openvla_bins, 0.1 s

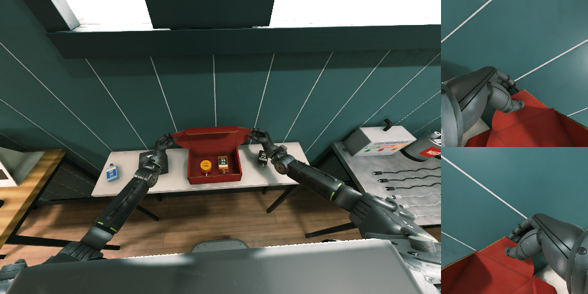R 141 -65 681, -93 -34 11, 34 -72 60, 18, tips 13 24 105, 18 53 106, 3 55 105, -10 54 103, -23 57 92. L -212 -43 665, 80 -57 21, 57 59 -57, 18, tips 12 -24 105, 18 -55 105, 4 -55 106, -10 -56 102, -24 -57 91. Base. Head -4 53. Camera 1491, 0 -60 -80

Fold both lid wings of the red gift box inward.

128 128 128 128 128 128 24 128 129 128 128 127 128 128 127 128 128 127 128 128 127 128 128 128 128 128 128 127 28 128 127 128 128 129 128 128 129 128 128 129 128 128 129 128 128 128 128 128 128
